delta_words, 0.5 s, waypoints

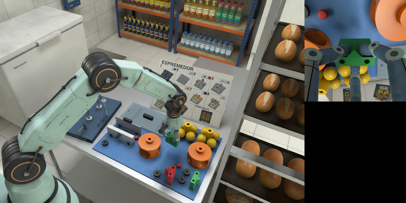R 98 892 767, 1 100 1, -37 0 93, 20, tips 0 -18 144, 15 6 143, -18 10 146. Base. Camera 1022, 0 66 75, 100 -1 0

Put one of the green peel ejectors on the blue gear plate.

R left 94 up 64 away 45 cw 20 tipleft 1 close 15t500517491i477496488m528482480 B500500500
